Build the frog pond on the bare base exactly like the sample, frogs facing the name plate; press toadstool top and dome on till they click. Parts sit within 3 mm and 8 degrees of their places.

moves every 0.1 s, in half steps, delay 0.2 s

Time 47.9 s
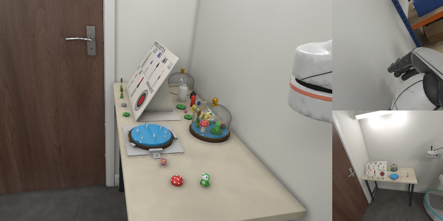C524 R610537287590540518516509402136t521485675i530648677m506649678r482650673l460647646e535471215

hold
B500501499
B501504497
B502508494
B502512492
B503516489
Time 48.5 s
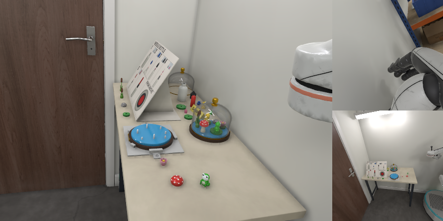C524 R610537287590540518516509402136t521485675i530648677m506649678r482650673l460647646e534471215

B504519486
B504523482
B505526480
B506530477
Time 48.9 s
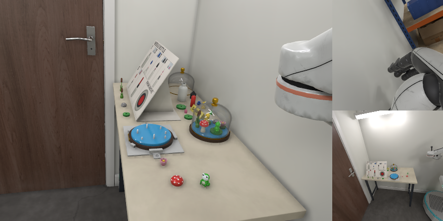C524 R605538285590540515512509401136t521485675i530648677m506649678r482650673l460647646e528471216

B507534475
B507537473
B508541470
B509544467
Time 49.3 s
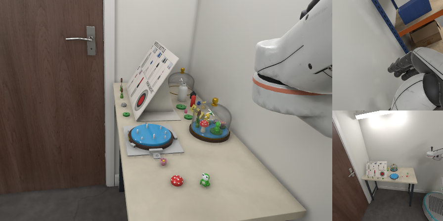C524 R597538283591540508505509401136t521484675i530648677m506649678r482650673l460647646e516471219

B510547464
B511550462
B512553460
B512555459
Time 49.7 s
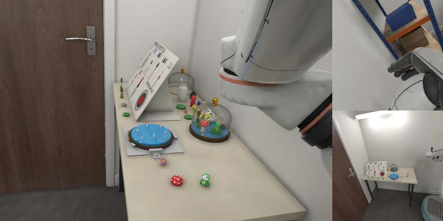C524 R584538280592540499495509401136t521484675i530648677m506649678r482650673l460647646e498471225

B513557457
B513560455
B514562453
B514564451
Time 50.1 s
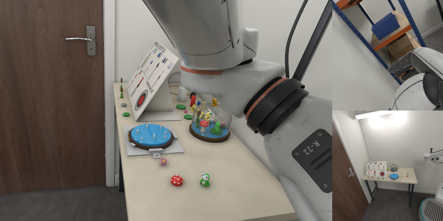C524 R569537279591540487482509402136t521484675i530648677m506649678r482650673l460647646e476471235

B515567450
B516569449
B516569448
B516571446
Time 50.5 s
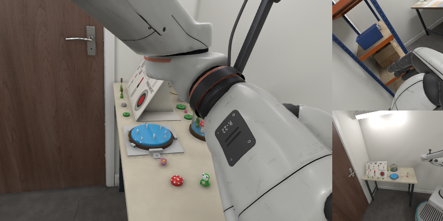C524 R553538279588540475469509405136t521484675i530648677m506649678r482650673l460647646e453471250

B516572446
B517573445
B517572446
B517573444
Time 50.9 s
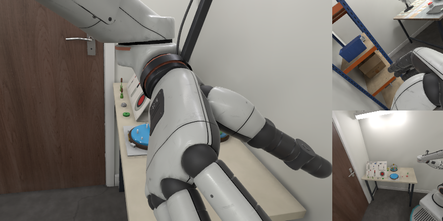C524 R530537284582540460453509412136t521484675i530648677m506649678r482650673l460647646e430471270

B517573445
B517573445
B517573445
B517574444
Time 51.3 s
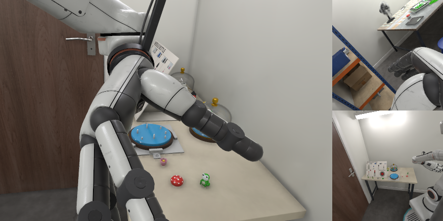C524 R511537292574540446439509422136t521484675i530648677m506649678r482650673l460647646e409471295

B517573445
B516571446
B516571447
B516570447
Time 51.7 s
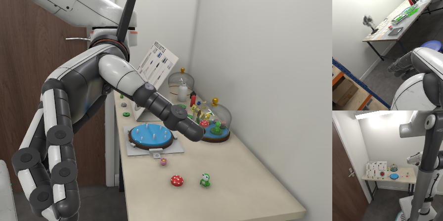C524 R494537303564540435426509433136t521484675i530648677m506649678r482650673l460647646e394471323

B516568449
B515566450
B515565451
B514564452
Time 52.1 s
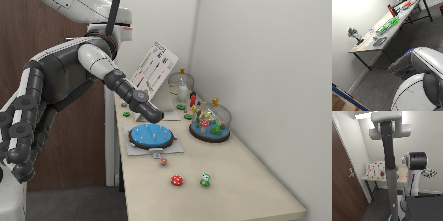C524 R479537315553540425416509446136t521484675i530648677m506649678r482650673l460647646e383471352

B514562454
B513560454
B513558456
B512555458
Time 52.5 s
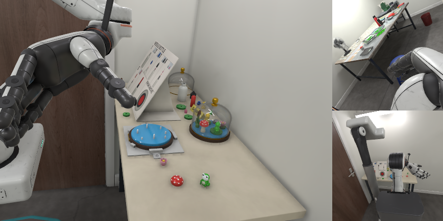C524 R467537329542540418410509458136t521484675i530648677m506649678r482650673l460647646e378471379

B511552461
B510550463
B510546466
B510544467
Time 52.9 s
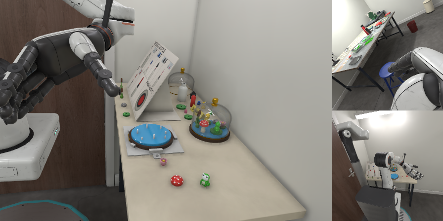C524 R459537342531540414405509470136t521484675i530648677m506649678r482650673l460647646e377471403

B508540470
B507537472
B507533475
B506530478
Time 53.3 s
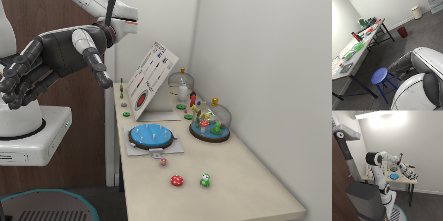C524 R454537353522540411403509479136t521484675i530648677m506649678r482650673l460647646e378471422

B505526480
B504522483
B504519486
B503515489
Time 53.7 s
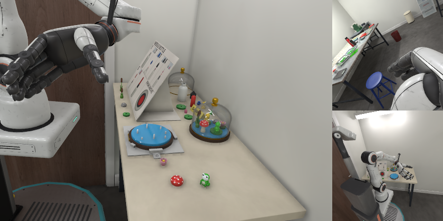C524 R451537360516540410401509486136t521484675i530648677m506649678r482650673l460647646e380471435

B502511492
B501507494
hold
hold
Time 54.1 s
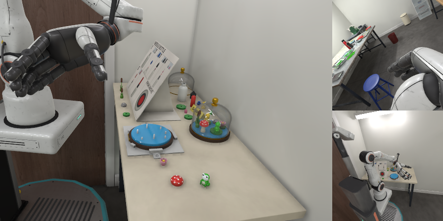C524 R450537364514540409401509489136t521484675i530648677m506649678r482650673l460647646e382471442

hold
hold
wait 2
Ri498500500m500486500r500495501
Ri495500500m500451489r500467498l502482507
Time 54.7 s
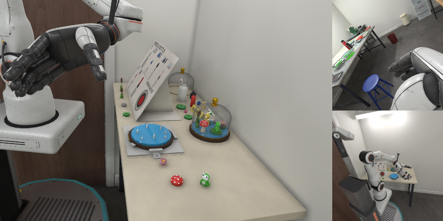C524 R450537364513540409401509489136t521484675i530648677m506649678r482650673l460647646e382471443

Ri493500499m502422457r502419471l506440504
Ri494500499m503432436r503416436l510412472
Rm503464446r503447427l508431436
Rr501486451l503469439
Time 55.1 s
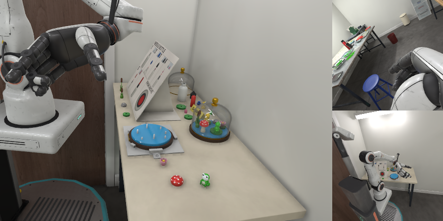C524 R450537364513540409401509489109t521485675i524648677m506582652r484588660l464605654e382471443

Rm500497490r501500482l501497468
Rm500499493r500501495l500501490
Rr501500498l501501496
R505500503503498500500t500505501i499487502r500500498
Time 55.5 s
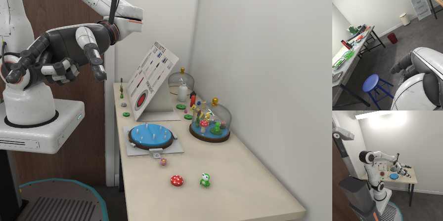C524 R450537364513540409401509489099t521484675i522648676m508562610r485557596l469554589e382471443

R515502514507494502500t500511501i499482502l501501498
R529504528512490505500t500512501i500483501
R544506542516484507500t500513500i500487500
R554506554521480509500t500512500i500487500
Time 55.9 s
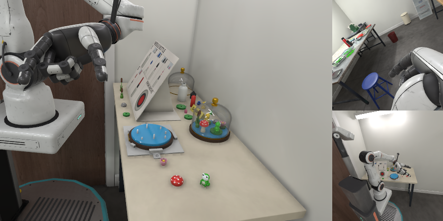C524 R451538365515542411401509488088t522490676i521637678m508561605r486557594l470555585e381471443

R555508561525478510500t500513500i500487500
R554508567525476510500t500513500i500494500
R551506569525474510500t500512500i500496500
R548506575525472510500t500506500i501492500m501500499r500500499l500500499
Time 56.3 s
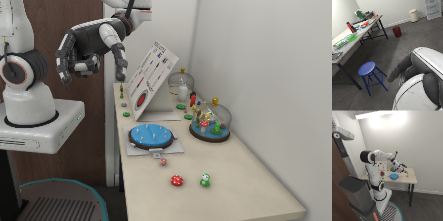C524 R464541379523558422404504474060t522508677i521617678m508561605r486557594l470556585e383470441

R542504574525474510500t499500500i500499500m501500500r500500501l500499500
R541504576525474510500t500502500i500499500r500500501
R537504577523472509500t500502500i500504500r500500501l500500501
R532502581522470510500
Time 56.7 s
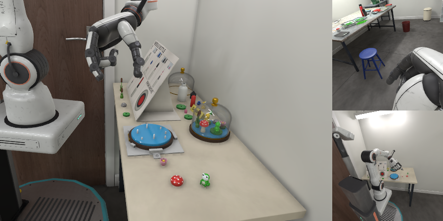C524 R474542396531573439410502457050t521515677i522613678m509561605r486557594l470555584e384470441

R528500582522470510500
R525500584523470512500
R523498586522470510500
R519498587520470512500
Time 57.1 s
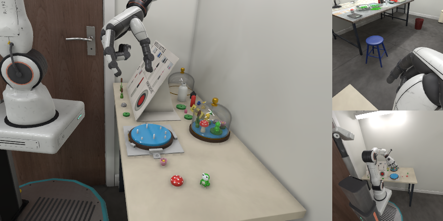C524 R481544413535582455419502442050t521517677i522615678m509561605r486557594l469555585e385470440

R512498585520470512500
R509496584520470512500
R505494577519472510500
R502494567516476507500
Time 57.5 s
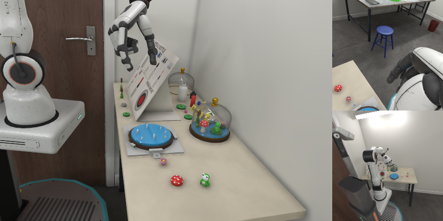C524 R485544433534591475433505426049t521517677i522616678m509561605r486557594l469555585e387470440

R501496547512484505500
R499496527508490503500
R499498508
R498498501
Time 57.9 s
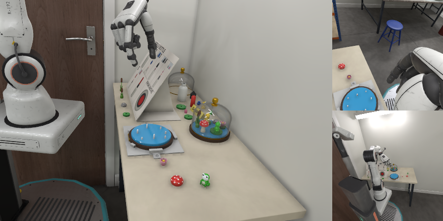C524 R485543449530595491446509416049t521517677i522616678m509561605r486557594l469555585e387470440

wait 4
R500498497
hold
hold
hold
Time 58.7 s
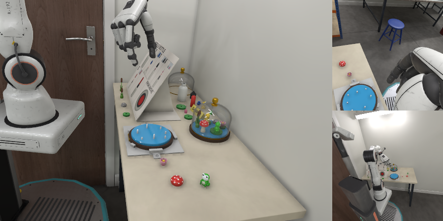C524 R485543450530595492447510416049t521517677i522616678m509561605r486557594l469555585e387470440

R492490506500494500500t500504498i499494494
R486482520500488503500t500509491i500489484
R471480543501482504500t501512481i502487479
R461488559501478507500t501508484i502491485
R460496564501478507500t500502492i501497494
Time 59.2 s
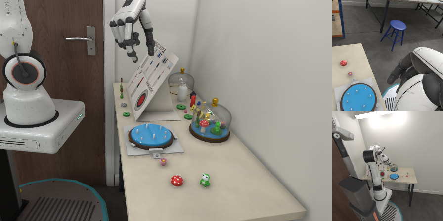C524 R484541452530595494451510414041t522522674i521608671m509561605r486557594l469555585e386470439

R463510561502478509500t501504494i500501501
R468538551501476510500t501503496i500499500
R472564545501472510500t501503497
R477582535501470510500t500501499
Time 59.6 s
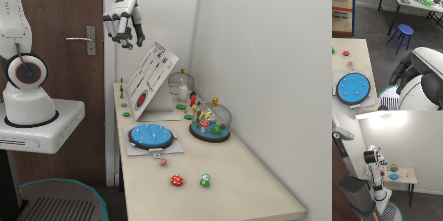C524 R477540464527596498463508407029t522530659i523600656m509561605r486557594l469555585e384471436

R481592527502470512500
R487596519499470511500
R490600513499468511500
R492602509499468511500
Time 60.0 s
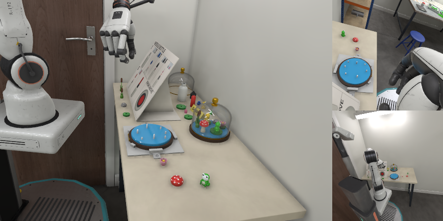C524 R470554473520598501483505402025t523534655i523599657m509561605r486557594l469555585e385470436

R495600507499470511500
R497600503498470510500
R498598501498470510500
R497596500497470508500
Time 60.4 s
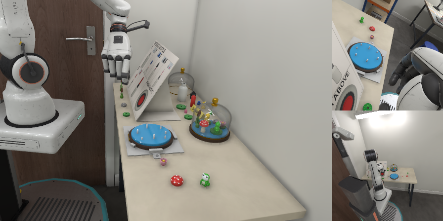C524 R468577476510599502506502400025t523534655i523599656m509561605r486557594l469555585e390470441

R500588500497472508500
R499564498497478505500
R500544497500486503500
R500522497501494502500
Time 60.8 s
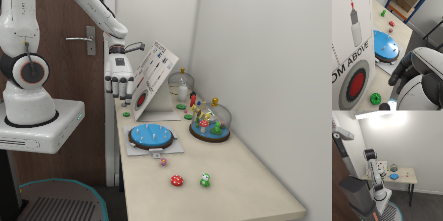C524 R467598477503600500528499404025t523534655i523599656m509561605r486557594l469555585e397471448

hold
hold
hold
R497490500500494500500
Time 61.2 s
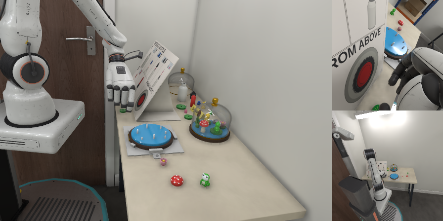C524 R467606477500600499536499407025t523534655i523599656m509561605r486557594l469555585e400471451

R495482504500486500500
R487480516500478497500
R479486528500472500500
R477500535500468500500
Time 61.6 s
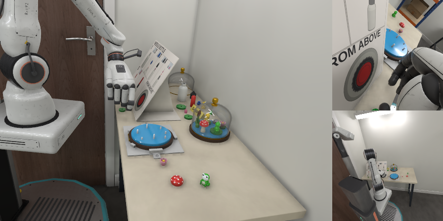C524 R467604477500600499541499409025t523534655i523599656m509561605r486557594l469555585e397471449

R480514533500470500500
R486520517500478500500
R495518507503484500500
R498510501
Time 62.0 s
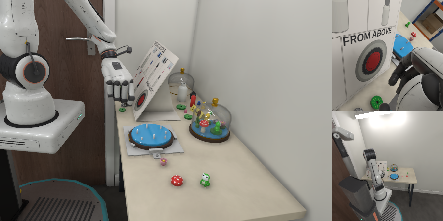C524 R462604484501600498560498420025t523534655i523599656m509561605r486557594l469555585e394470447

R499502498503498500500
hold
R500500497500500500500
hold
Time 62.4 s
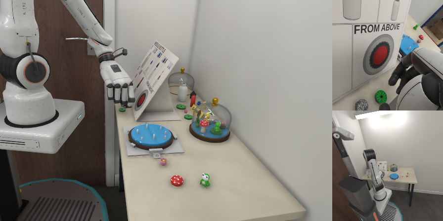C524 R462607485501600500566499424025t523534655i523599656m509561605r486557594l469555585e394470446

R502508499
R504516499
R503522497
R500524497
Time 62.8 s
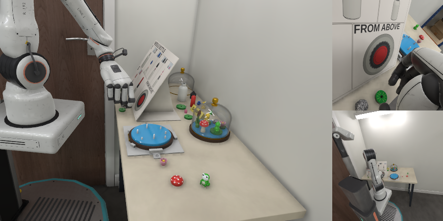C524 R462608485501600499566499424025t523534655i523599656m509561605r486557594l469555585e394470447

R499520498500500500500
R500514500t501504500i500497500
R500508500t501506500i501495500
Ri501495500
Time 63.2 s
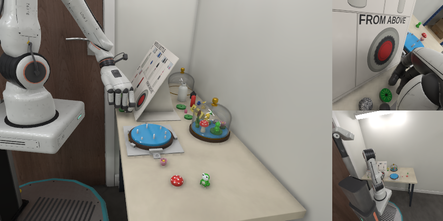C524 R462613485501600499566499424025t523534655i523599656m509561605r486557594l469555585e397471451

R499502498i501495501
Rt500502500i500496501
Ri500496501
Rt500502500i500495500
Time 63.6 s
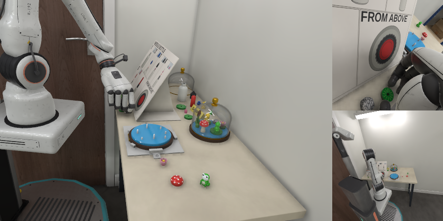C524 R462613485501600499565499424017t524539655i524594656m509561605r486557594l469555585e398471452

Rt500503500i500495500
Rt500503500i500495500
Rt500500499i500499500
Rt501502499i501497499m500500498r500500498l501500498
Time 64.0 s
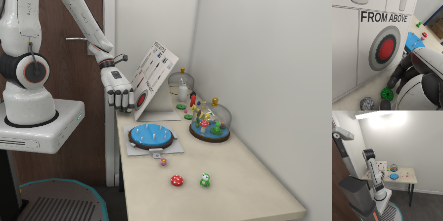C524 R462613485501600499565499424012t524541655i525589656m509561605r486557594l469555585e398471452

Rt501505497i501495497m500499495r500500496l501501496
R499500498t501507497i501494497r500500496
R499496498t501508498i501493498m500500495r500500496l501501496
R500482497m500500495r500500496l501501496
R502466493500504500500r500500496
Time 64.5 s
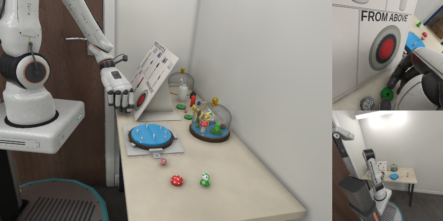C524 R462614485501600499566499424010t525543654i525588655m509560600r486557590l470556581e398471452

R506448479500512500500t500507498i501492497m500500496r500501496l500501497
R513436463500520500500m500500496r500501496l500501497
R523438441500526500500
R530452424498530501500m500501496r500501496l500501497
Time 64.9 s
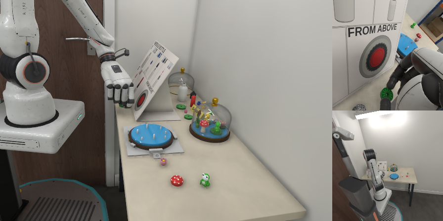C524 R463605483501600499561499421009t525543655i525587656m509561595r486557585l470558577e394470447

R534466410498532501500
R536478406497530500500
R536488401497530500500m500502498r499502498l500501498
R537496402497532500500
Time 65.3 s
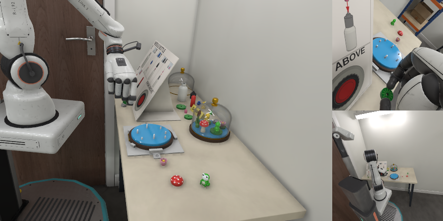C524 R469596469499600500545501411010t524543655i525587656m509562591r486558582l469559574e388470439

R537502402496532498500
R536506404496530498500
R536512406496530498500
R531516416496526498500
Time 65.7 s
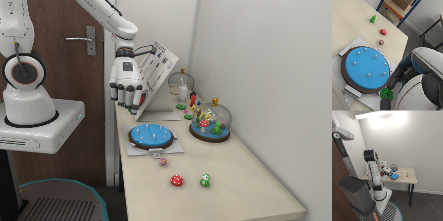C524 R478595446499600501521501402011t524543655i525587656m509564589r486560580l469560572e390470441

R522518442496518498500
R513520466496512498500
R505514485
R500506494496502498500
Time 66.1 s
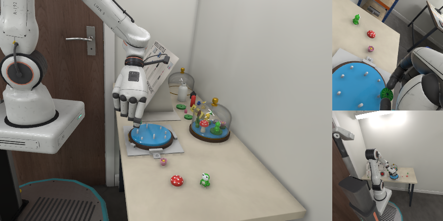C524 R484598431498600501504501400011t524543655i525587656m509564589r486560580l469560572e398470443

hold
hold
hold
R497504500499500498500
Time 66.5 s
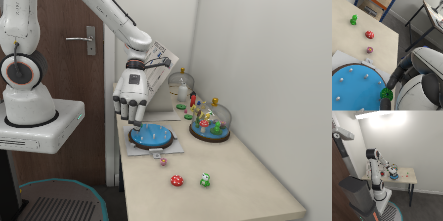C524 R484600430499600500502500400011t524543655i525587656m509564589r486560580l469560572e401471444

R496508501
R497510503499500498500
R498510501500500497500
R498510501
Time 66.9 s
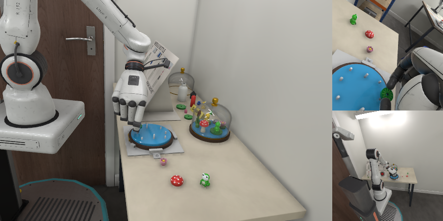C524 R484601430500600499502499400011t524543655i525587656m509564589r486560580l469560572e401471444

R499510498
R499510498
R499510498
R499510498
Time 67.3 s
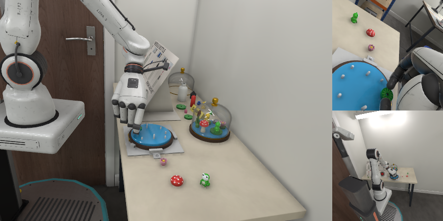C524 R484604430501600499502499400011t524543655i525587656m509564589r486560580l469560572e402471444

R500510500
R500510500
R499510498
R499506498
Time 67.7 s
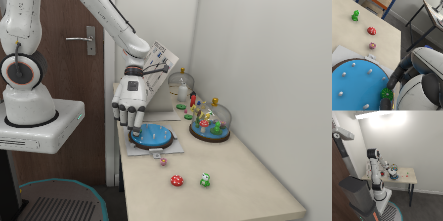C524 R484606430501600499502499400011t524543655i525587656m509564589r486560580l469560572e404471445

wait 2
Rt500505498i501495498
R499498498t500501500i500499500
Rt500499500i500501500
Rt500498500i500502500
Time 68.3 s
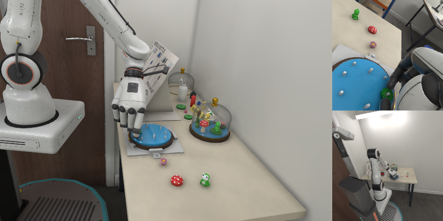C524 R484607430501600499502499400011t524543655i525587656m509564589r486560580l469560572e405471445

Rt500498500i500502500
Rt500497500i500503500
Rt499494500i499507500m500499505r500499502l501498503
Rt499496500m500499508r500499505l500498505
Rt500498500m500499508r500499505l501497508
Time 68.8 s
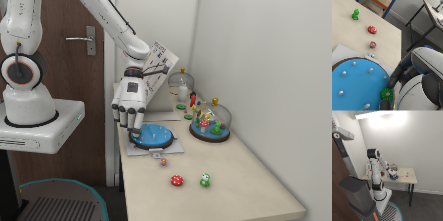C524 R484607430501600499502499400015t524540655i525590657m509564589r486560580l469560572e405471445

Rm499500509r500498509l500499504
R498492501t500501500m499500508l500500502
R498474504m500499507r500499507l501500502
R495454515500498500500t500499500i500501500r500500503
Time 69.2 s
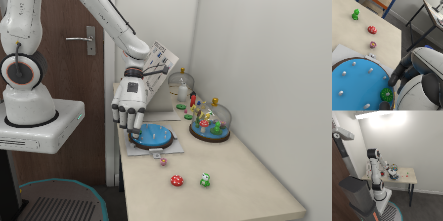C524 R484607430501600499502499400021t524537655i524596657m509562600r486558588l469557579e405471445

R487440534499490498500m500500502r500500503l501500502
R478438558499484496500l500500502
R470448578500482497500l500500502
R466464592502482496500
